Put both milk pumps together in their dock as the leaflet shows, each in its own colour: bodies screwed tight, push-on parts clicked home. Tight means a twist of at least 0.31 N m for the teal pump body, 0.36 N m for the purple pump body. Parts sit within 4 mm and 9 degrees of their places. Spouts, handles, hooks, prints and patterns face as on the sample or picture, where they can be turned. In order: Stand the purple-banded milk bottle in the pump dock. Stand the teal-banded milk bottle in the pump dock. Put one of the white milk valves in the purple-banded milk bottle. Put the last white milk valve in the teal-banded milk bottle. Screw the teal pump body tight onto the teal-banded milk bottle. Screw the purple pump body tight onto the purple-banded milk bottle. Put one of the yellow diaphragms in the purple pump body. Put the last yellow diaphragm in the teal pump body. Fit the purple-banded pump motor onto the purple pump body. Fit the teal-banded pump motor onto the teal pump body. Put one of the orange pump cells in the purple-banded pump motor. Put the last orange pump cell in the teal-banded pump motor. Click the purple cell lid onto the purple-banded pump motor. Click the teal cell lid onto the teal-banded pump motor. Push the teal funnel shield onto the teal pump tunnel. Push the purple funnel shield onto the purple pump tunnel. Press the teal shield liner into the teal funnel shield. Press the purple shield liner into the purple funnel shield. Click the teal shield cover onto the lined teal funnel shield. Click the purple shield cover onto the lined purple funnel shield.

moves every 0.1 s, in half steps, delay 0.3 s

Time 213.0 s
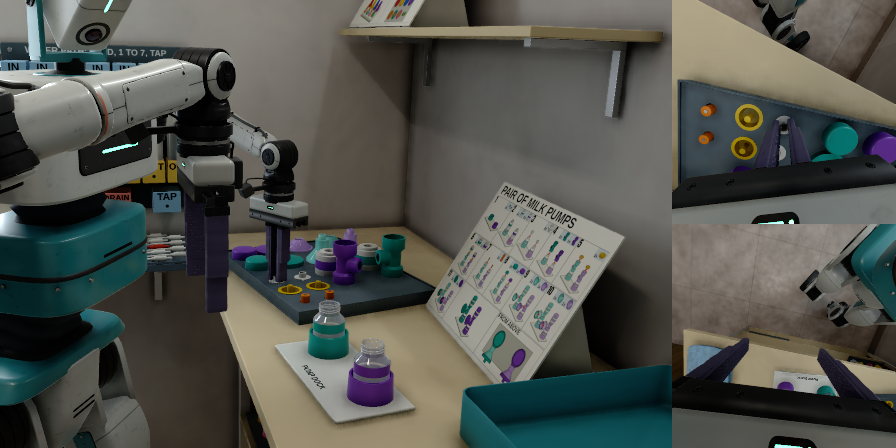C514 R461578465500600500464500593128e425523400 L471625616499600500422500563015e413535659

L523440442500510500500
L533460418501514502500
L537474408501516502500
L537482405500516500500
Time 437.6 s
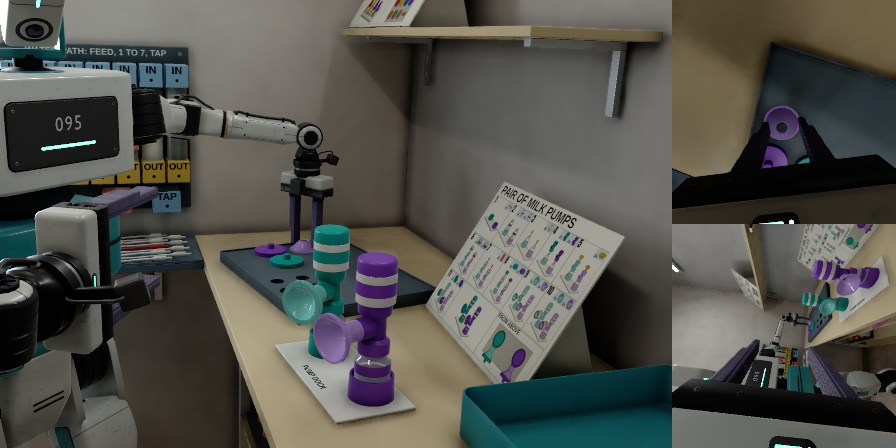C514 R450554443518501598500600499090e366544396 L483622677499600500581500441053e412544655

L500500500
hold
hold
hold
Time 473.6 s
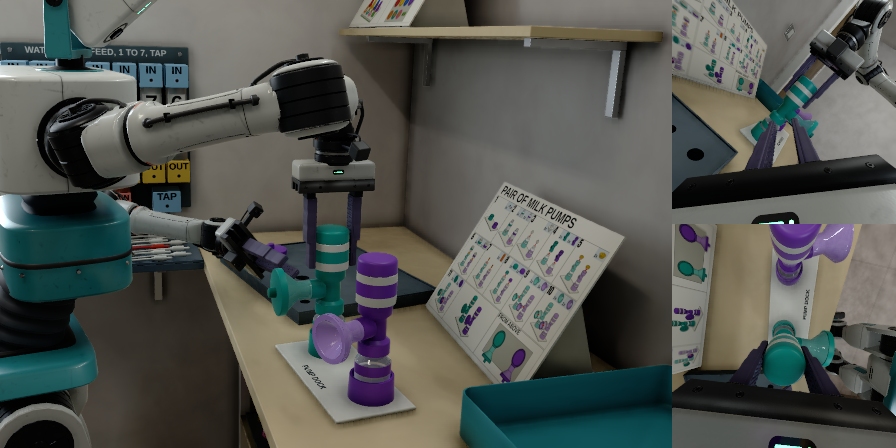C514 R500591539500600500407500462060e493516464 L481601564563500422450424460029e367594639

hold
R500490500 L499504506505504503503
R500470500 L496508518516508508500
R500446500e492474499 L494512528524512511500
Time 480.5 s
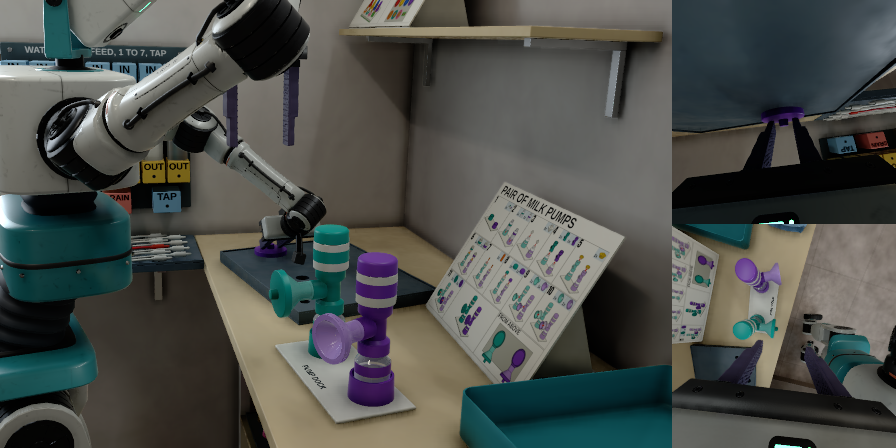C514 R472539522500600500409500459078e480497452 L462620669464550579409500458032e424546630

hold
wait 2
L500486497
L499466496
L498440491
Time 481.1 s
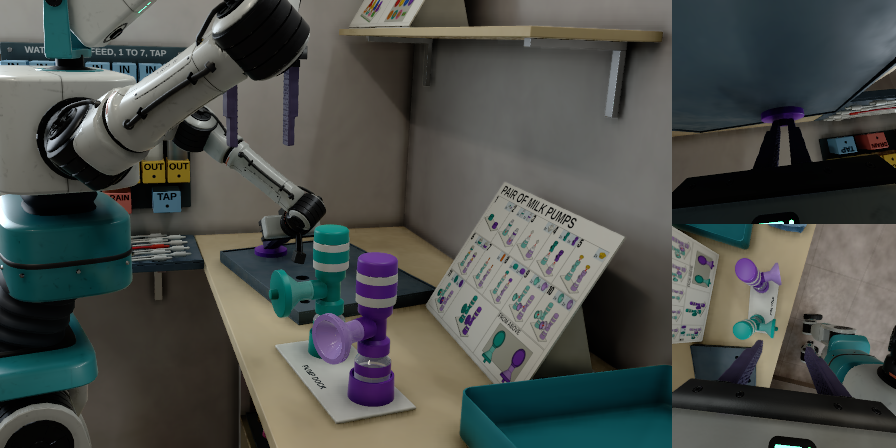C514 R472539522500600500409500459078e480497452 L462620669464550579409500458015e424546630

Re499500498 L498424481e497444510
L494416469e501440504
L491416459
L491418453
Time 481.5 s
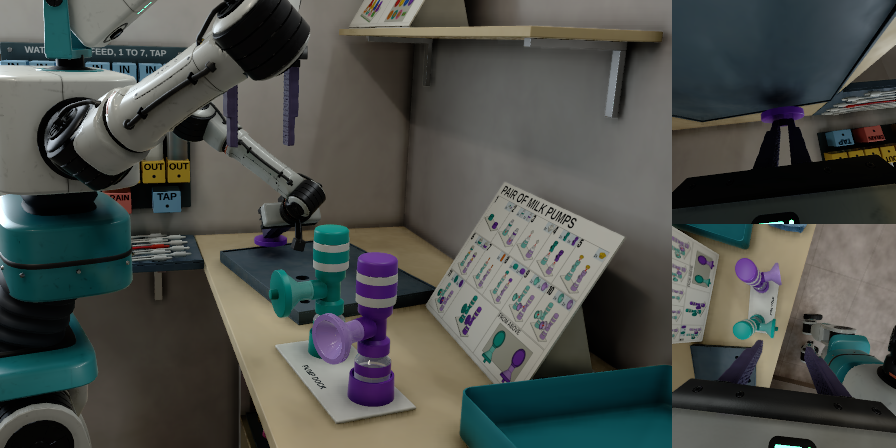C514 R472539522500600500409500459078e480497452 L461611668464550579409501458015e423541632

L492420451e504434482
L492420448e509416463
L491420446e505420461
L492426451e499428460
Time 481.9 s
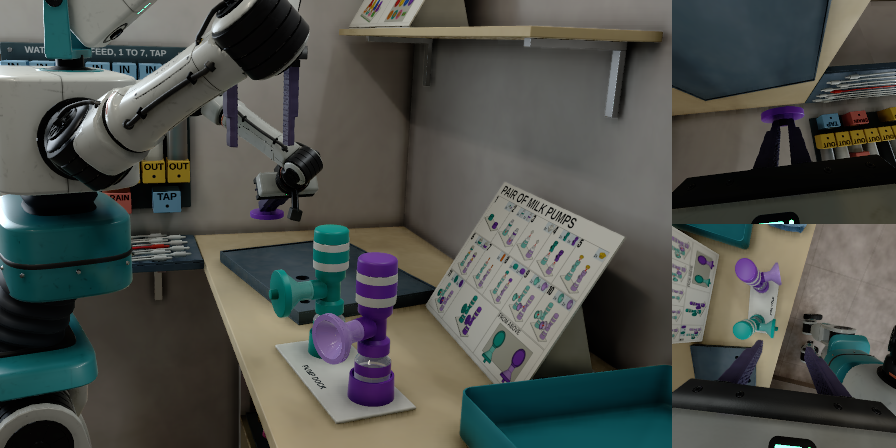C514 R472539522500600500409500459078e479497452 L460592659464551579409501458015e422528634

L492434458e498434458
L494450469e497454470
L497468480e498476484
L497486490
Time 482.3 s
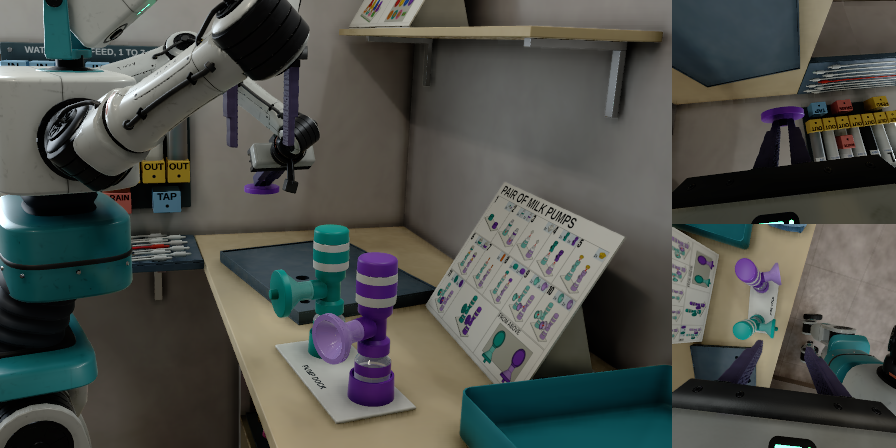C514 R472539522500600500409500459078e479497452 L458576648464550579409501458015e422510626

L500496497
hold
hold
hold
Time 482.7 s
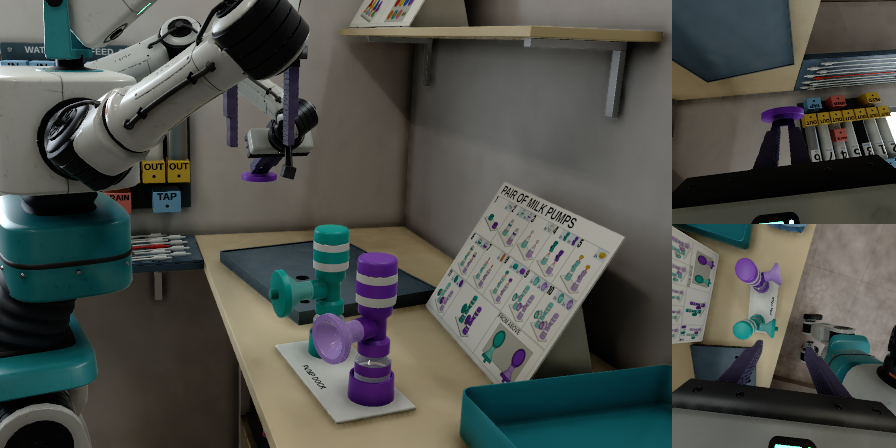C514 R472539522500600500409500459078e479497452 L457569644464550579409500458015e421503622

hold
hold
L501500502
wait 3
B500500498
B501500491
L500500500 B503500481
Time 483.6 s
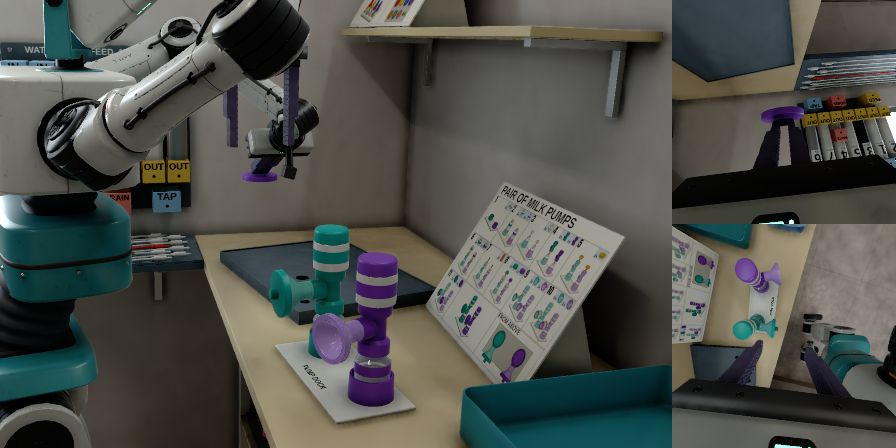C514 R472539522500600500409500459078e479497452 L457569644464550579409500458015e421503622

B504500471
B505500462
R499500498 L502500499 B507500454
B508499446
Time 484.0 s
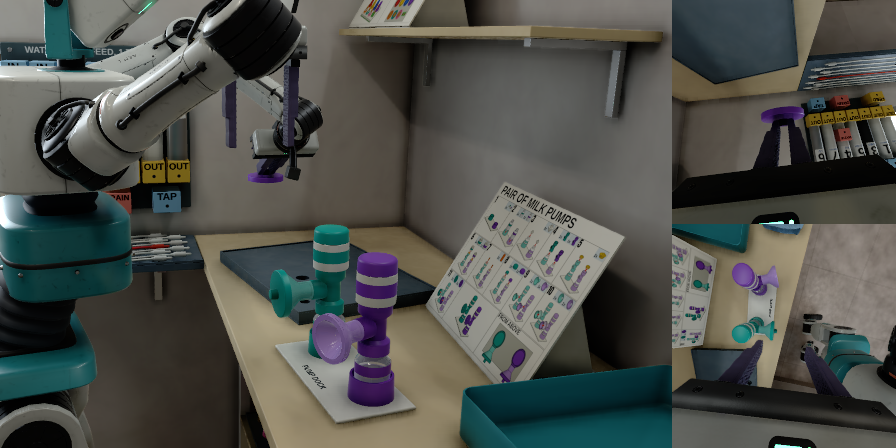C514 R472539519500600500407500463078e478497449 L462569641467550580408500462015e424503621

R502500499 B509499439
L500500497 B509499433
B510500428
R499500498 B511500425
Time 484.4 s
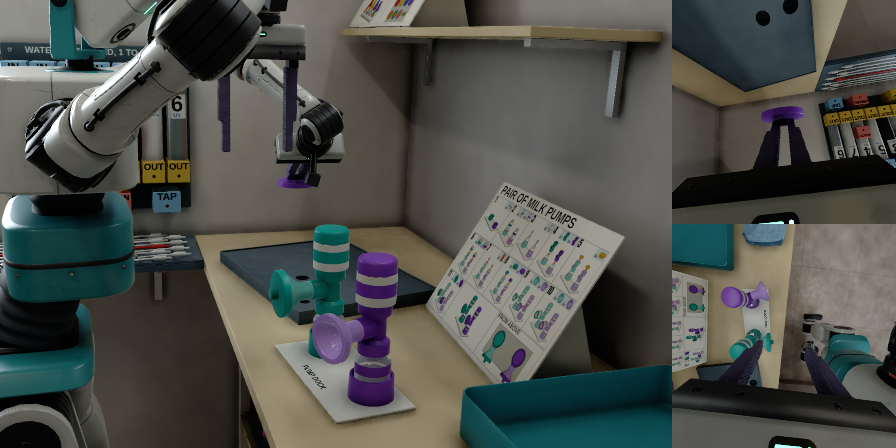C514 R472539506500600500403500477078e468497438 L481570629479550584403500476015e439503615

B511499422
L502500499 B511499421
B511499421
B511499422
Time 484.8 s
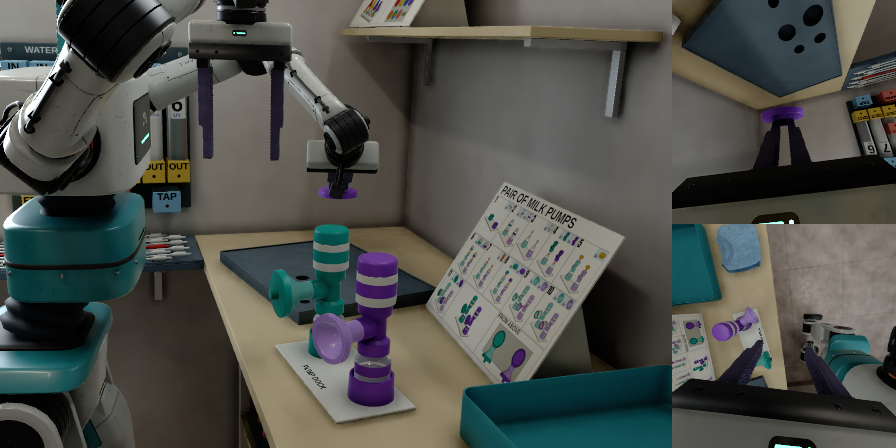C514 R468539488500600500400500499078e450497422 L504570605498550587400500498015e460504602

L501500502500502500500 B511499425
L500500500 B510500429
B509500433
B508499439
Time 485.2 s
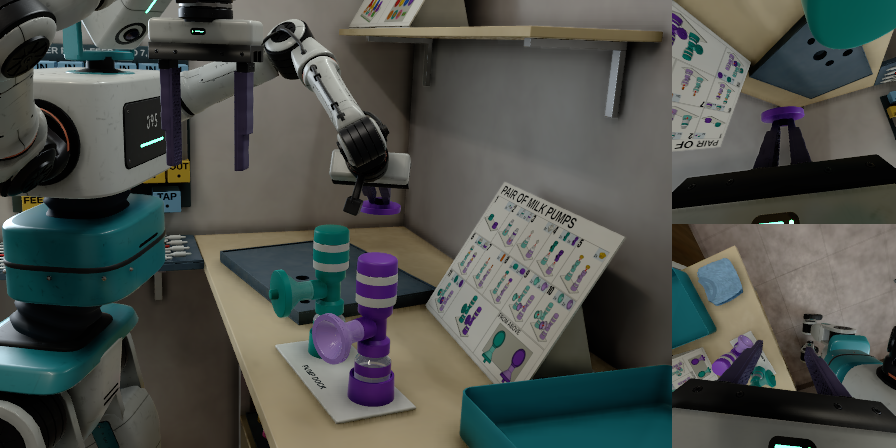C514 R460539469500600500403500524078e426497410 L523570574519550584403500522015e479504581

L500500503 B508499447
B507500454
R501500502 B505500462
B504500472
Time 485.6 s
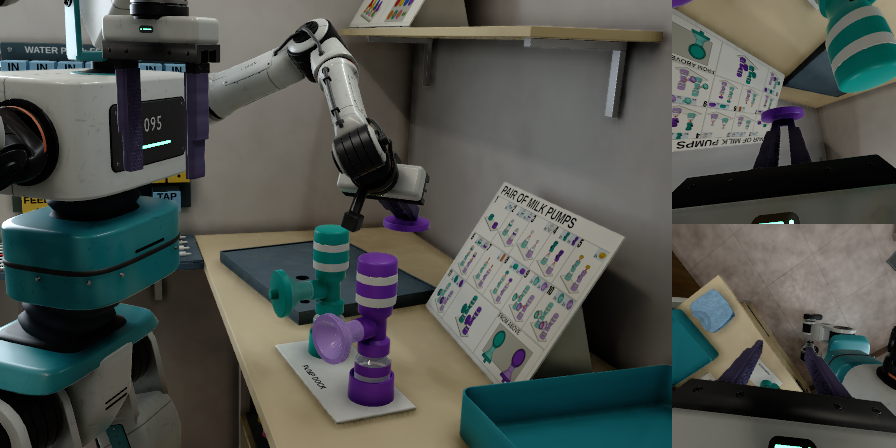C514 R450539456500600500409500542078e404497405 L533570547536550579409500542015e492503562

R501500502 B503500482
R501500502501500502500 L501500502 B501500491
R501500502 L501500504500498500500
hold
